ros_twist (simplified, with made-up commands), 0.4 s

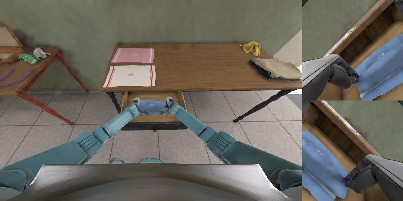R 564 -135 708, 21 1 -98, 98 2 21, 0, tips 15 31 124, 21 45 124, 4 43 123. L 557 101 708, 21 0 -98, -98 -3 -21, 0, tips 14 -43 123, 22 -47 125, 5 -43 123. Base. Head 0 55. Camera 124 0 1400, 57 0 -82, 0 -100 0

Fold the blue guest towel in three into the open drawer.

right_twist: {linear: {x: -0.050, y: 0.000, z: -0.037}, angular: {x: -0.02, y: 0.23, z: 0.01}}
right_gripper: {position: 0.000}
right_thumb: {thumb_x: 0.000, thumb_y: 0.000, thumb_z: 0.000}
right_index: {index_x: 0.000, index_y: 0.000, index_z: 0.000}
right_middle: {middle_x: 0.000, middle_y: 0.000, middle_z: 0.000}
left_twist: {linear: {x: -0.050, y: 0.000, z: -0.036}, angular: {x: 0.00, y: 0.23, z: 0.00}}
left_gripper: {position: 0.000}
left_thumb: {thumb_x: 0.000, thumb_y: 0.000, thumb_z: 0.000}
left_index: {index_x: 0.000, index_y: 0.000, index_z: 0.000}
left_middle: {middle_x: 0.000, middle_y: 0.000, middle_z: 0.000}
cmd_vel: {linear: {x: 0.000, y: 0.000}, angular: {z: 0.000}}
head: {pan: 0.00, tilt: 0.00}
